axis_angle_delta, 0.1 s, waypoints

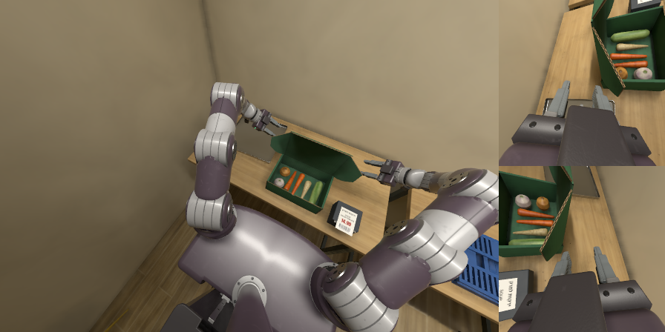R 590 -231 236, 32 71 -63, 90 -1 44, 45. L 591 216 239, 31 -71 -63, -90 0 -44, 45. Base. Camera 4 34 887, 44 26 -86, 50 -87 0

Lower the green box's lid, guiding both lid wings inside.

right position: 0.0 1.0 -0.1; rotation: 0.08 -0.78 -0.63 0.3
left position: -0.1 -0.9 -0.1; rotation: 0.56 -0.63 -0.54 0.3
base: 0.0 -0.1 0.0
